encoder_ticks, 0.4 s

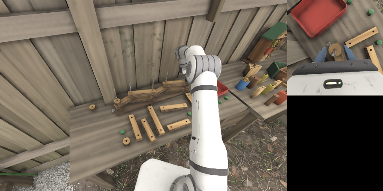R joints -11 55 60 -27 69 -76, 760 43 129, 6 -42 -91, -99 -13 0, 58. Torso joints 534. Base. Head 16 48. Camera 0 172 713, 64 18 -74, 27 -96 0
1920,2673,2730,1741,2833,1189,58,534,0,0,2048,2228,2594

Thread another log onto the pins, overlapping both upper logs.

1920,2661,2721,1744,2852,1179,58,534,0,0,2048,2227,2594
